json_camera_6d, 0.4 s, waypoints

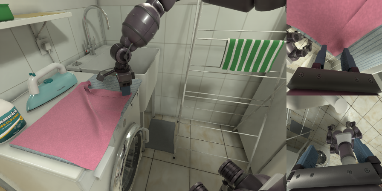R 808 -101 437, 2 82 58, 49 49 -72, 94. L -86 -26 660, 3 82 57, -33 -53 78, 39. Camera 1260, -2 -82 -58
{"right": {"position": [0.808, -0.101, 0.437], "rotation": [0.870, -0.301, 0.389, 0.492, 0.495, -0.717], "gripper": 0.094}, "left": {"position": [-0.086, -0.026, 0.660], "rotation": [-0.945, 0.207, -0.254, -0.327, -0.533, 0.781], "gripper": 0.039}}

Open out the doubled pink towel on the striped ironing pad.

{"right": {"position": [0.808, -0.101, 0.438], "rotation": [0.870, -0.301, 0.389, 0.492, 0.494, -0.717], "gripper": 0.094}, "left": {"position": [-0.085, -0.006, 0.674], "rotation": [-0.945, 0.207, -0.255, -0.327, -0.533, 0.780], "gripper": 0.039}}
